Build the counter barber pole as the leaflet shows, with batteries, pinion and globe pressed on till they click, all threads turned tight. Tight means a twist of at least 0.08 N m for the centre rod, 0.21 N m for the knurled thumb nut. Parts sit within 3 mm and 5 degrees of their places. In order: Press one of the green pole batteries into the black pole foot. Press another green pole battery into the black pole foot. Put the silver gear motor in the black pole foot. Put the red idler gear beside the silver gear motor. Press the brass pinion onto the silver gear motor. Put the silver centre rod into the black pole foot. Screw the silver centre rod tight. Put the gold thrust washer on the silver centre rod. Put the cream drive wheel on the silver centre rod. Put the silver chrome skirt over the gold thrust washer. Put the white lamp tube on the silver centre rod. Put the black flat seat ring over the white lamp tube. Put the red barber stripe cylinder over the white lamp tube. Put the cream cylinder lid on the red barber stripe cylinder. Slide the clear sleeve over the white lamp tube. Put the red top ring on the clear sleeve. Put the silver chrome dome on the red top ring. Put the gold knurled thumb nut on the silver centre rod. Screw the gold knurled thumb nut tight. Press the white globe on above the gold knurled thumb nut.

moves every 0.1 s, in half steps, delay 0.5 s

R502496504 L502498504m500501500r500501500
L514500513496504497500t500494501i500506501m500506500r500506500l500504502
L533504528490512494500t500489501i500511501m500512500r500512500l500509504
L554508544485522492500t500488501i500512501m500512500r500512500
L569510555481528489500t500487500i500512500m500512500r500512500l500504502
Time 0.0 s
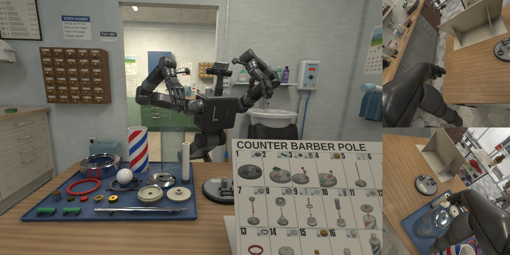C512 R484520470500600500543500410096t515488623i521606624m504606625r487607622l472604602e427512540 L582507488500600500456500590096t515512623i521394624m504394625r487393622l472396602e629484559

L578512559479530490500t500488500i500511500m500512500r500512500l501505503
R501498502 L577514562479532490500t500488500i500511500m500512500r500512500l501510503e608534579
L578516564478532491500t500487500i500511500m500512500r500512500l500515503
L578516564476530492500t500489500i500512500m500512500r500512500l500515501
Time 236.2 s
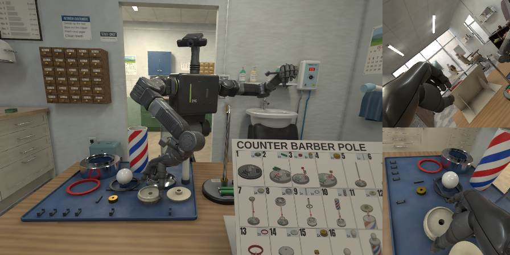C512 R465586399472591471427499569068t515490624i515603625m506543574r490540566l479539560e452505443 L614489486476571434535570563016t515469624i521438625m504438626r488438622l472435609e633502603

Rt500508501i500490501
Rt500512500i500486500
Rt500510500i500490500
Rt500501501i500498501
Rt500508502i500492502m500500498r500500498l500500498
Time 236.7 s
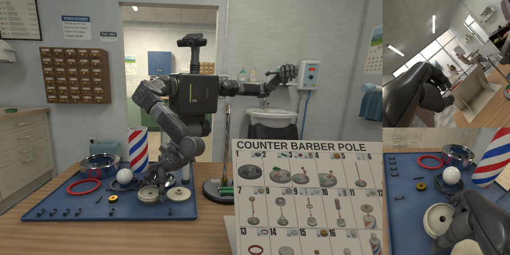C512 R465589399472591471427500569067t515491624i515602625m506543574r490540566l479539560e453506443 L615489486476571434535570563016t515469624i521438625m504438626r488438622l472435609e633502603

Rt501515503i501485502m500500497r500500497
Rt501518502i501483501m500500497l501500497
Rt500517502i501483501m500500497r500500497
Rm500500497r500500497l501501497
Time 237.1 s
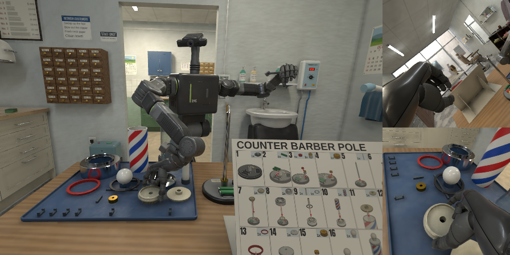C512 R465589399472591471427500569059t515495625i515595625m506543574r490540566l479539560e453506443 L614489486476571434535570563016t515469624i521438625m504438626r488438622l472435609e633502603

Rm500500497
Rm500500497r500500497l500500498
Rm500500497l500500498
Rm500500497r500501497l500500498
R498494501
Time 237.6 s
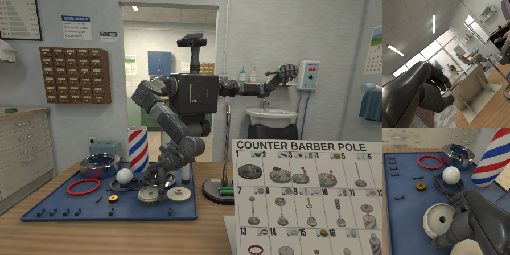C512 R465589399472591471427500569057t515497625i515594626m506544569r490540562l479539556e453506443 L615489486476571434535570563016t515469624i521438625m504438626r488438622l472435609e633502603

R498486501m500501498l500501498
R498474501
R498464501500498500500m500501498r499501499
R504446503500490500500
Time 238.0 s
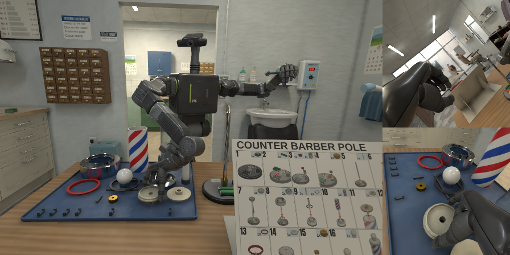C512 R465589399472591471427500569057t515497625i515594626m506544566r490540559l479540553e453506443 L615489486476571434535570563016t515469624i521438625m504438626r488438622l472435609e633502603

R509424504500478500500
R514402506500468500500t501517502r500501499l500501499
R517388507500462500500
R520386508500460500500e465422511 Le500502500
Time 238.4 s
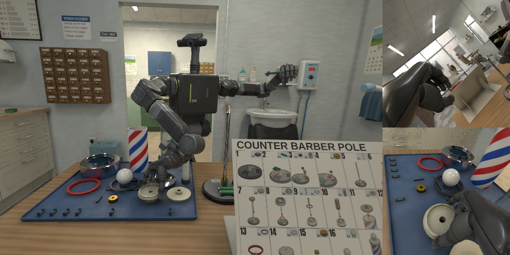C512 R465585399472591471427500569057t515497625i515594626m506545563r490541557l478541551e452504443 L614489486476571434535570563016t515469624i521438625m504438626r488438622l472435609e633502603

R520382508500458500500e467424515
R520384508500458500500e469426518
R520382508500458500500
R519382506500458500500
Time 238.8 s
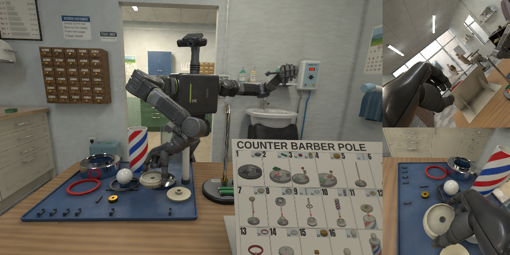C512 R468568399478591466416500554057t515497625i515594626m506545563r490542556l478542551e446492443 L614489486476571434535570563016t515469624i521438625m504438626r488438622l472435609e633502603

R519380506500458500500
R524384508500456500500
R534388509500454500500
R549398513500454500500
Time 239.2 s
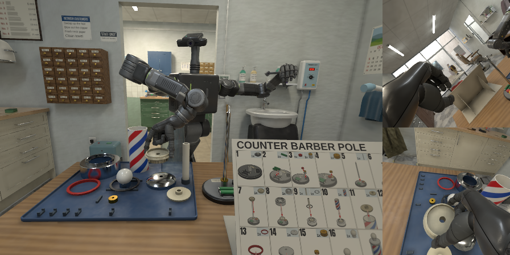C512 R473544401490591461403500525057t515497625i515594626m506545563r490542556l478542550e439478447 L614489486476571434535570563016t515469624i521438625m504438626r488438622l472435609e633502603

R566406515500452500500
R582422519500452500500
R594440521500452500500e536464509
R602454524500454500500e546468506
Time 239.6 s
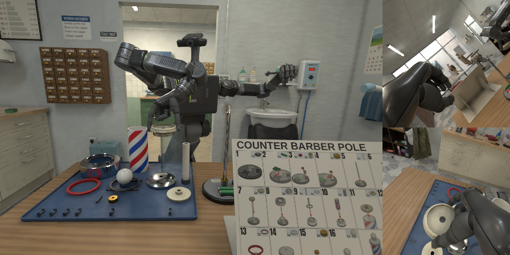C512 R478525402500592460400500500057t515497625i515594626m506545563r490542556l478542550e434468451 L614489486476571434535570563016t515469624i521438625m504438626r488438622l472435609e633502603

R607464524500456500500e552472505
R608470523499458498500
R608476523499458498500
R607484524499458498500t502517502r500501500
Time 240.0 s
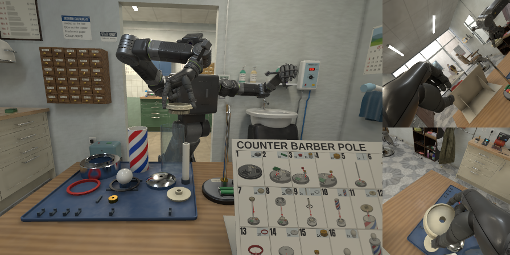C512 R493509405512592462405500469057t515497625i515594626m506545563r490542556l478542550e437461454 L614489486476571434535570563016t515469624i521438625m504438626r488438622l472435609e633502603

R597494522500462500500
R576508517500470500500
R543526509499482498500
R516538505
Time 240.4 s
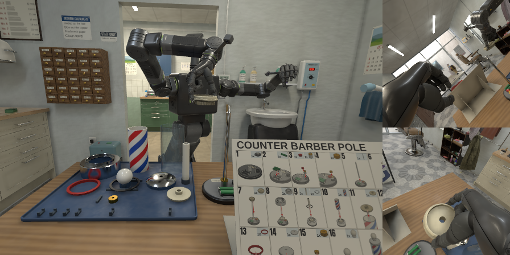C512 R514504409523592467417500444057t515497625i515594626m506545563r490542556l478542550e448456454 L615489486476571434535570563016t515469624i521438625m504438626r488438622l472435609e633502603

R501544502
R497534499
R496518500500498500500
hold
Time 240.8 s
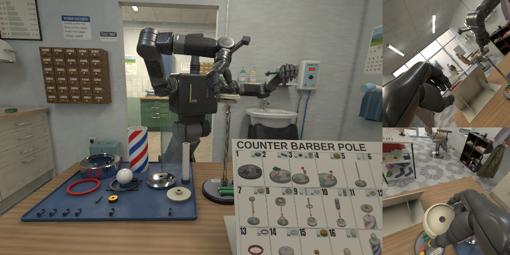C512 R530505413528592472430500428057t516497625i515594626m506545563r490543556l478542550e456457454 L615489486476571434535570563016t515469624i521438625m504438626r488438622l472435609e633502603

hold
hold
hold
Rt500516501
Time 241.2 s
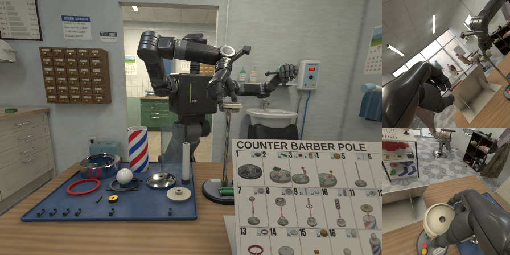C512 R531512413529591472431500427057t516497625i515594626m506545563r490543556l478542550e456460452 L615489486476571434535570563016t515469624i521438625m504438626r488438622l472435609e633502603

hold
hold
hold
R496502500498500496500
R496506502495500496500
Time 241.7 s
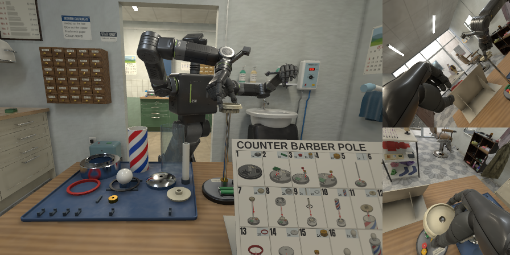C512 R531512413529591472432500427057t516497625i515594626m506545563r490543556l478542550e456460452 L615489486476571434535570563016t515469624i521438625m504438626r488438622l472435609e633502603

R496512502
R496510502
R496506500
hold
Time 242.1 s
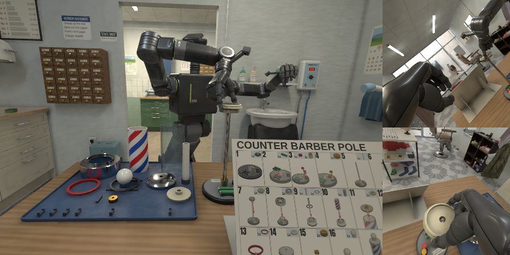C512 R531512413530591472432500427057t516497625i515594626m506545563r490543556l478542550e456460452 L615489486476571434535570563016t515469624i521438625m504438626r488438622l472435609e633502603

hold
hold
R498524501
R498552501e509518491
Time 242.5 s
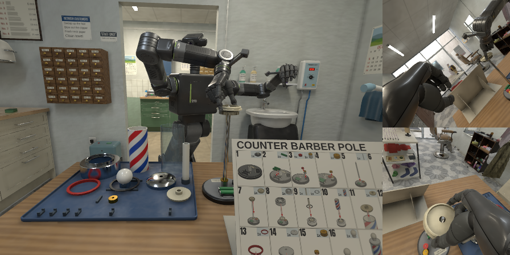C512 R530514413531590470432500427057t516497625i515594626m506545563r490543556l478542550e455461451 L615489486476571434535570563016t515469624i521438625m504438626r488438622l472435609e633502603

R498582501e513528486
R497592499
R496602502
R496604502
R498604501
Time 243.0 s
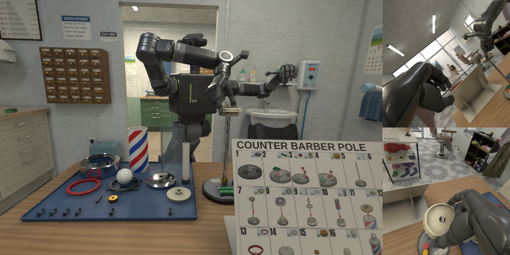C512 R530519413531590470431500427057t516497625i515594626m506545563r490543556l478542550e456462451 L615489486476571434535570563016t515469624i521438625m504438626r488438622l472435609e633502603

R498604501
R498604501
R496604502
R496602500t499517502
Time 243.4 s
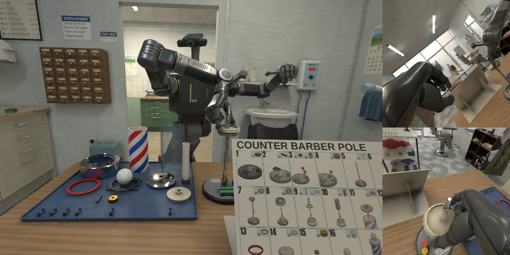C512 R530537413531590470432500427057t516497625i515594626m506545563r490543556l478542550e459470447 L615489486476571434535570563016t515469624i521438625m504438626r488438622l472435609e633502603

R496596502e529554494
R498578501
R498558501
R498538501
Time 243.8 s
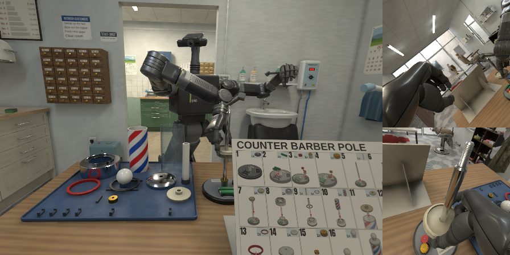C512 R530560413531590470432500427057t516497625i515594626m506545563r490543556l478542550e463481444 L615489486476571434535570563016t515469624i521438625m504438626r488438622l472435609e633502603

R496524502
R496512502t502517502
hold
hold
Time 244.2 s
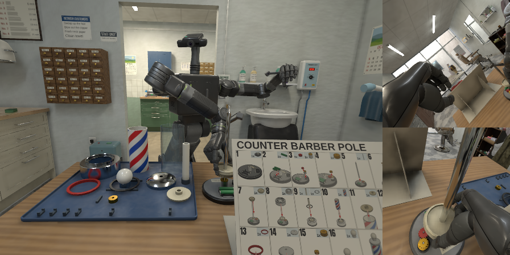C512 R531574413531590471432500427057t514497625i515594626m506545563r490543556l478542550e467490443 L615489486476571434535570563016t515469624i521438625m504438626r488438622l472435609e633503602

Rt500512501i500488501
Rt500504501i500496501
Rt499499500i500501500
Ri500501500
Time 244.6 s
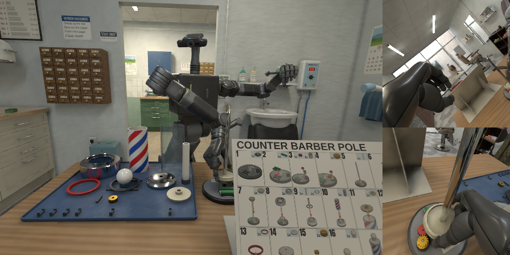C512 R531577413531590470432500427057t515497625i515594626m506545563r490543556l478542550e468493443 L615489486476571434535570563016t515469624i521438625m504438626r488438622l472435609e633503602

Rt500499500i500501500
Rt500498499i500502500
Rt500497499i500504500
R497498499i500503500
Ri500504499m500499504r500498503l500499503
Rt500499500m500499506r500497504
Rt500498500i500503499m500500506r500498507l501498506
Rm500500506l501499503
Rm500500506r500500504
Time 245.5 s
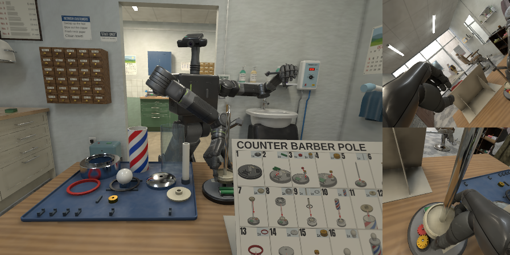C512 R531577413531590470432500427065t515493624i515600626m506545563r490543556l478542550e468493443 L615489486476571434535570563016t515469624i521438625m504438626r488438622l472435609e633503602

Rr500500502l500500502
Rr500500502
Rr500500502
Rl500500502
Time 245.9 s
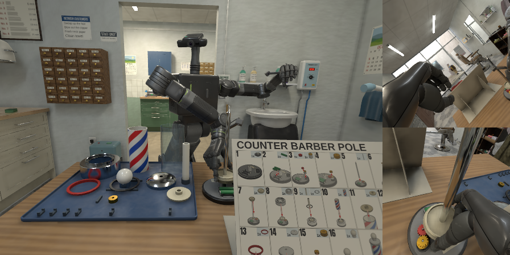C512 R530577413531590470432500427066t515491624i515601625m506544569r490540562l478540555e467493443 L615489486476571434535570563016t515469624i521438625m504438626r488438622l472435609e633503602

hold
R496498502
R486498512
R473498523
R465498532
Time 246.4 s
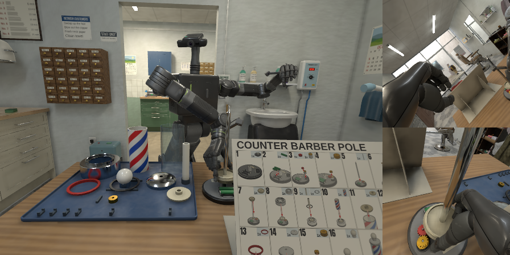C512 R530577413531590470432500427067t515490624i515601625m506544574r490540566l478540559e467493443 L615489486476571434535570563016t515469624i521438625m504438626r488438622l472435609e633503602

R463494533
R467478528
R477456521
R488428511
R494406505
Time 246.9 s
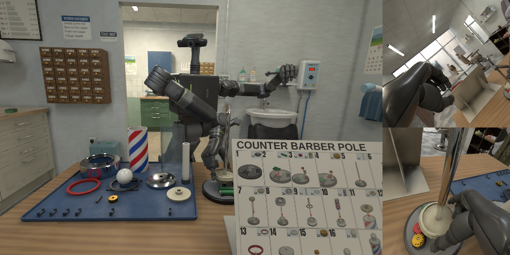C512 R526577417531590470432500427067t515490624i515602625m506544574r490540566l478540559e465492443 L615489486476571434535570563016t515469624i521438625m504438626r488438622l472435609e633503602

R496396500e477434512
R498398501
R498414501
R498436501
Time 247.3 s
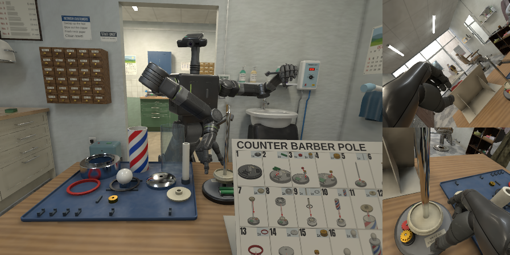C512 R523570421531590470432500427067t515490624i515602625m506544574r490540566l478540559e460487443 L615489486476571434535570563016t515469624i521438625m504438626r488438622l472435609e633503602

R497464499
hold
hold
hold
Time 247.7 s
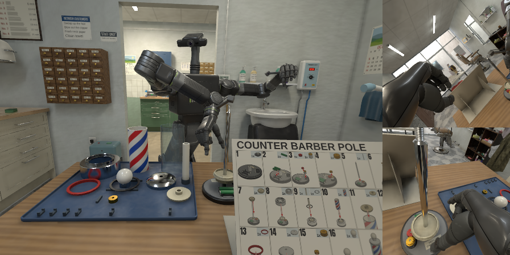C512 R522551421531590470432500427067t515490624i515602625m506544574r490540566l478540559e455476445 L615489486476571434535570563016t515469624i521438625m504438626r488438622l472435609e633502603

hold
hold
B500499500
B496491499
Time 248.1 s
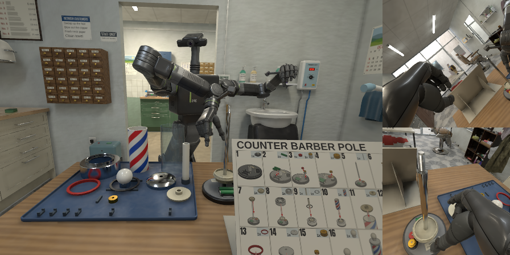C512 R522547421531590470432500427067t515490624i515602625m506544574r490540566l478540559e454474446 L615489486476571434535570563016t515469624i521438625m504438626r488438622l472435609e633502603

B490478497
B485466495
B484462494
B486467495
B492482498
hold
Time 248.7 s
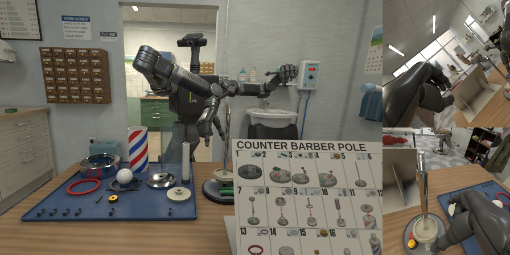C512 R520547421530591470431499427067t515490624i515602625m506544574r490540566l478540559e449474446 L612490486475571434534570563016t515469624i521438625m504438626r488438622l472435609e629502602

hold
hold
hold
hold
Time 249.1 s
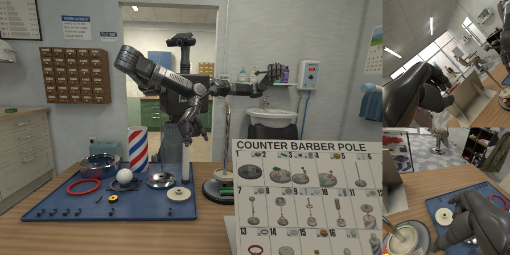C512 R500547419531590470430500428067t515490624i515602625m506544574r490540566l478540559e434474446 L593488483476572435537569562016t515469624i521438625m504438626r488438622l472435609e616502599

hold
hold
hold
hold
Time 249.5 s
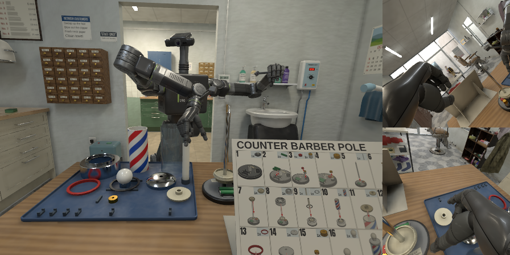C512 R504547420530590470430499428067t515490624i515602625m506544574r490540566l478540559e435474446 L598490484475571435535570562016t515469624i521438625m504438626r488438622l472435609e616502600

hold
hold
Rm500500501
Rt500499500i502503500m500500509
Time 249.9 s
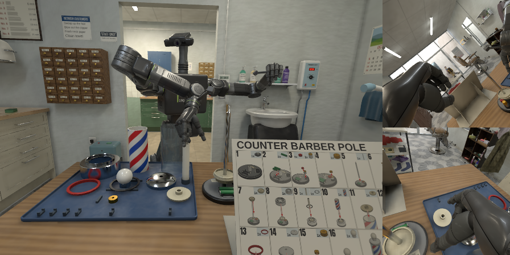C512 R502547419531590470430500428067t515490624i515602625m506544574r490540566l478540559e434474446 L595489483475571435536570562016t515469624i521438625m504438626r488438622l472435609e616502600

Rt500498500i505503500m499508529
Ri507503499m499536546
Rt500498500i506503500m500559540
Ri504502500m501547522
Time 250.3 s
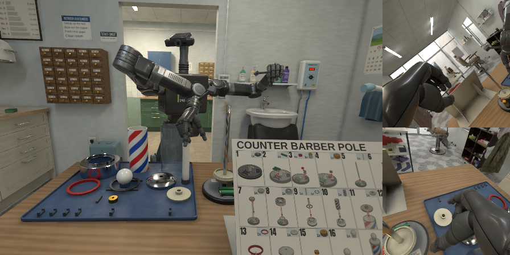C512 R503547419531590470430500428067t515490624i515602625m506544574r490540566l478540559e434474446 L596489484475571435536570562016t515469624i521438625m504438626r488438622l472435609e616502600

Rm501528503
Rm501512499
hold
hold
